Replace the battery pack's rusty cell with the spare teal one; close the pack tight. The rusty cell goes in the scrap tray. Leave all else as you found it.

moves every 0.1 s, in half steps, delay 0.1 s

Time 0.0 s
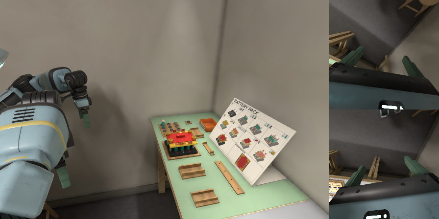C524 R421596354500600499444500583110e442562282 L401601446501600500445500583110e328561468

hold
R500496500e504504502 L500496500
R500488500e511512510 L500488500e506508505
R500478500e514512516 L500476500e510510507
R500466500e513504518 L500466500e509500505
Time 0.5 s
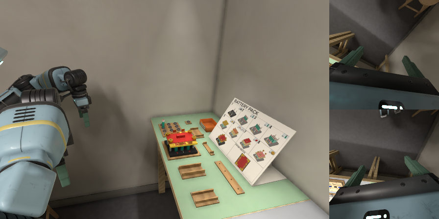C524 R421594354500600500444500583110e442563283 L401599445501600500445500583110e328561469

R498456499501500498500e510494519 L500454500501500498500e508488502
R498448499e506486519 L498446499e507480499
R500450500e502480517 L498448499e506476497
R500460500e501478512 L500460500e506476497
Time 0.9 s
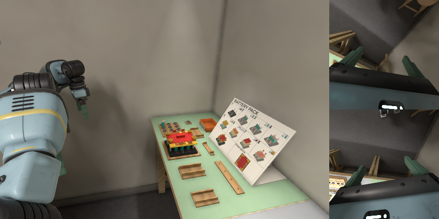C524 R421583354500600500444500583110e445562287 L400588445502600500445501583110e330559469

R500462500e500476509 L500462500e504472497
R500454500e498470508 L500456500e503466495
R501456498e495464504 L500454500e501466494
R498462499e494464499 L499460497e501468494
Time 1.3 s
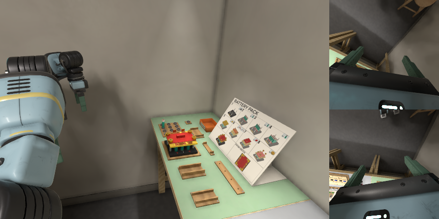C524 R421574354500600500444500583110e444556289 L400579446502600500445500583110e331553468

R498466499501500498500e494466499 L500466500501500498500e500472496
R500466500e494466499 L500466500e500472496
R500460500e492460498 L500460500e499464493
R498458499e490456497 L498456499e497458492
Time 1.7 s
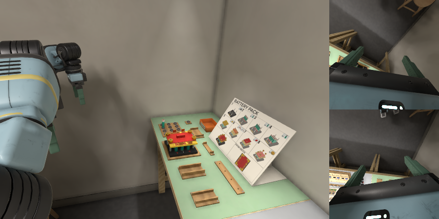C524 R421566354501600501444500583110e443549288 L400571445502600501445501583110e331546467

R498454499e488454496 L498454499e498458490
R500456500e488456496 L500458500e498460487
R500462500e488462496 L500464500e498464487
R501462498e487460495 L500462500e497462485
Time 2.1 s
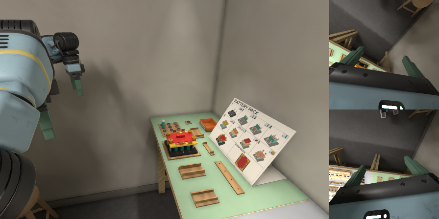C524 R420556353501600501444500583110e441539288 L400561445502600501445501583110e330537465

R501462498e483460493 L500460500e495460484
R500468500e483464493 L500468500e496466482
R502474501e480466494 L502476501e495470479
R504486502499500502500e481472492 L504490502499500502500e496476478
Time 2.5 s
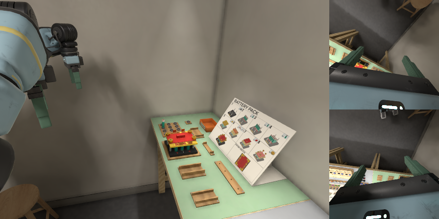C524 R420548353501600501444500583110e438531286 L400553445502600501445501583110e330529461

R505500503498500504500 L504504502e500492487
R505508503 L504512502499500502500e504506497
hold
hold
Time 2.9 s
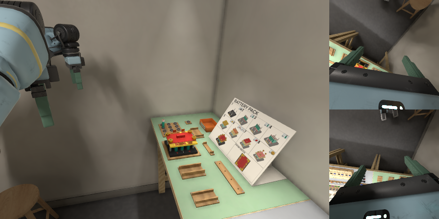C524 R421549354499600499444500583110e435528285 L401555446500600500445501583110e329527458

hold
hold
B502500499
B509501495
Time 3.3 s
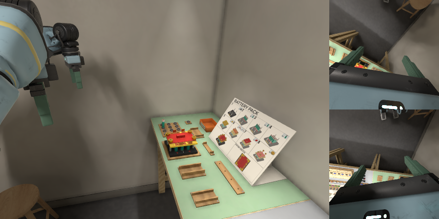C524 R421548354499600500444500583110e435528285 L401554446501600500445501583110e329527458

B517501491
B525501487
B532502483
B539502478
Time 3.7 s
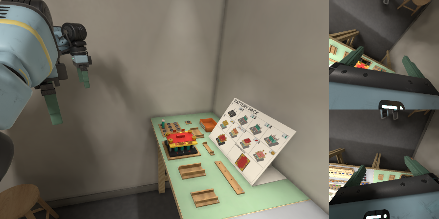C524 R428548355500600500447500585110e439528286 L410553448501600500447501585110e338527462

B546502475
B552502472
B556502469
B561502466
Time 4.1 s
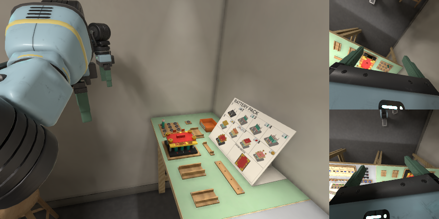C524 R446548358500600500454500589110e451528289 L436553452501600500454501589110e363527471

B565502464
B568502463
B569503462
B570503461
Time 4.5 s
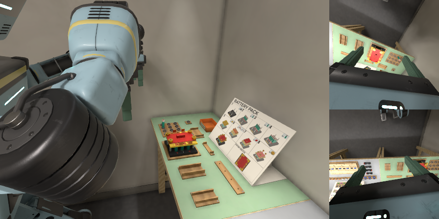C524 R472548360500600500464500593110e468528290 L472553454501600500464501593110e400527481

B571502461
B571502462
R501500498 B569502463
B566502463
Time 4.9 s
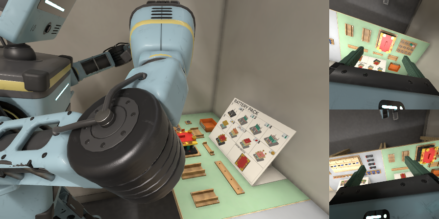C524 R499548359499600500475500597110e487528290 L511553452501600500476501597110e442527488

B562502465
B558502468
B554502471
B548502474
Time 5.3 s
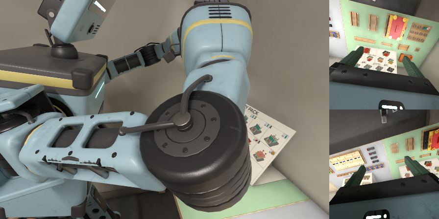C524 R523548355499600500485500599110e504528287 L544554447501600500486501599110e480527489

B542502477
B535502480
B528502484
B521502489
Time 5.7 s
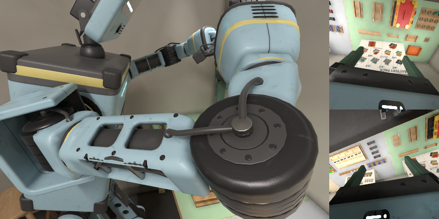C524 R538548351499600500492500600110e516528285 L565554441501600499492501600110e507527487

B513501493
hold
hold
hold
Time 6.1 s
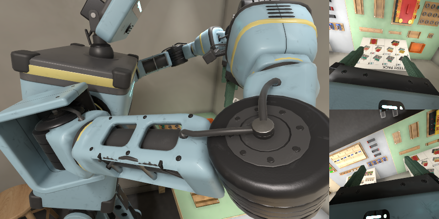C524 R542548350499600500493500600110e519528284 L571554440501600499494501600110e515527487

hold
hold
hold
hold
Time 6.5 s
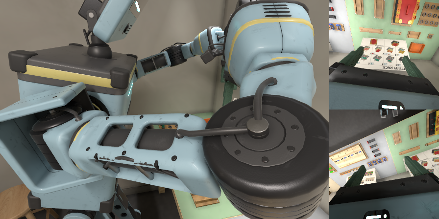C524 R542548350499600500493500600110e519528284 L570554440501600499494501600110e515527487

hold
hold
R501502503
R503508508502502501500
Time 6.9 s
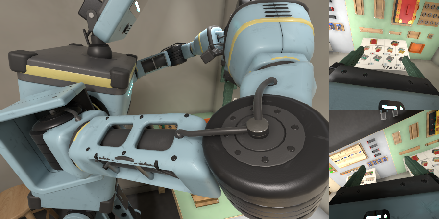C524 R541548350500600500493500600110e519528284 L570553440501600499494501600110e515527487

R502514513505506503500
R503520520509508505500
R503528529512510504500 L500500500
R502534535515514506500e504516500
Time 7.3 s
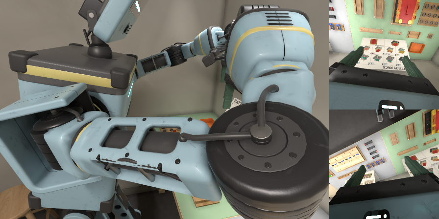C524 R542551354497600505498495600110e520529284 L570553440501600499494501600110e515527487

R501540541516516508500e504518500
R502544548519520510500e505524503
R501548555520522513500e505530503
R499552558524526515500e505534503
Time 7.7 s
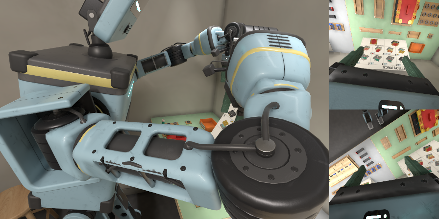C524 R542560363492598518512483598110e521534285 L570553440501600499494501600110e515527487

R496556563525530517500e506540501
R494556567527532521500e505542503
R491556570527534526500e505544503
R488556570528536528500e503546504
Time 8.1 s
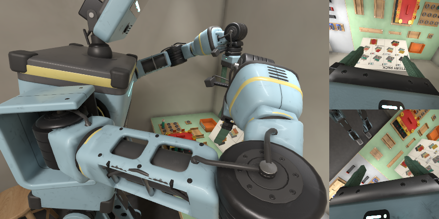C524 R541573378484591539538469587110e523542286 L570553440501600499494501600110e515527487

R486558574529538531500e501552503
R486554574529540535500e498552504
R484552573529542540500e498554504
R482548569530544543500e495556502
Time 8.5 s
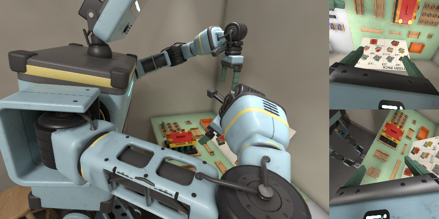C524 R538585394477575561569468565110e523553287 L570553440501600499494501600110e515527487

R481546567528546546500e492560503
R481542562529546549500e489558503
R483540559527544552500e487558504
R485538551528544555500e485558503
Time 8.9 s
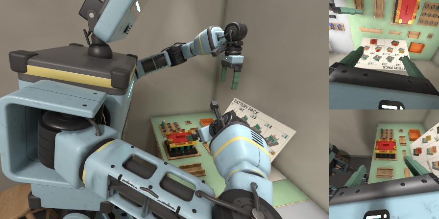C524 R533594408478552582594488532110e522565288 L570553440501600499494501600110e515527487

R486536544528544555500
R485536537527542557500
R486532531527542557500
R488532523526540559500
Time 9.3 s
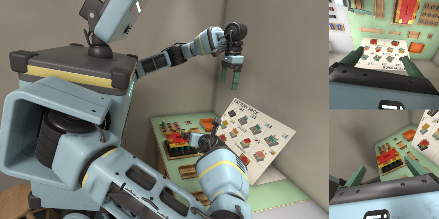C524 R530602417490528595596527502110e518577289 L570553440501600499494501600110e515527487

R492530516525538556500
R493532510525536556500
R491532504524536553500e467550503
R492532498523534551500e471542503
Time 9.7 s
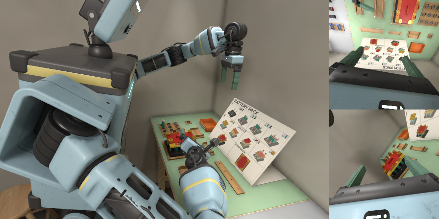C524 R528609420510510599573567486110e513588290 L570553440501600499494501600110e515527487

R492530494522532548500e471536503
R489532490521530545500e471536503
R491530486522528541500e474532502
R492530485521526538500e474530502
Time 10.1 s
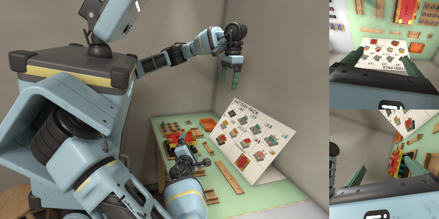C524 R527615419531501595541590485110e506597290 L570553440501600499494501600110e515527487

R490526484518522534500e476526503
R490524484516520531500e478522502
R490524485514518525500e480520503 L500502500
R491518486511516522500e483516502
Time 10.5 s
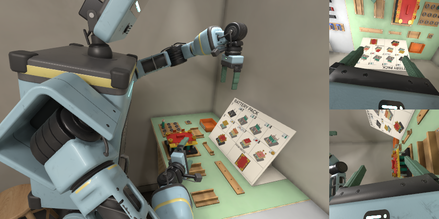C524 R525621415546499589515599493110e501602290 L570554440501600499494501600110e515527487

R493514487509514518500e486512502
R494514490509512514500e488512501
R497508494506508510500
R497506496
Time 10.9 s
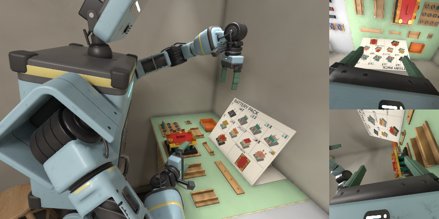C524 R523625413555500584502600499110e498605291 L570554440501600499494501600110e515527487

R499502497502502501500
hold
R500500500500500500500
hold
L500502500500500500495
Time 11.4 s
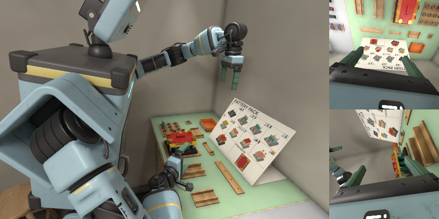C524 R523625412556500583500600500110e497606291 L570553440501600499494501600110e515527487

L492516507500502500500e492498516
L483536520500506500491e479494536
L473556533500510500500e468494553
L465572540500512500490e466510561
